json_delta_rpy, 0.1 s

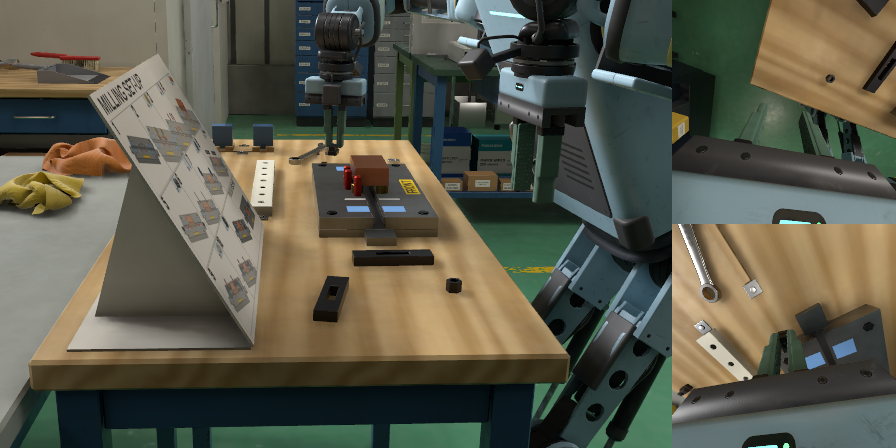R 365 -322 69, 1 0 -100, -91 42 -1, 11. L 301 404 162, 0 0 -100, 0 -100 0, 44. Base. Camera 688 1178 375, -20 -93 -30, -98 21 2

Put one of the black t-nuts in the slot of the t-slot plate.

{"right": {"position": {"x": -12.4, "y": 2.5, "z": -3.0}, "rotation": {"roll": 0.0, "pitch": 0.1, "yaw": 4.7}, "grip": 0.00}}
